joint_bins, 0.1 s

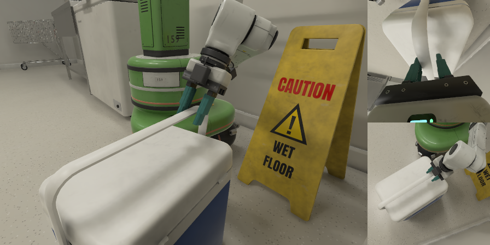R joints 27 -21 10 127 -21 -96 32, 442 -289 415, -11 -42 -90, 94 26 -24, 38. Torso joints 91. Camera 789 -575 591, -73 56 -40, 62 79 -2

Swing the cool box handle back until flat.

118 132 118 114 110 127 133 103 128
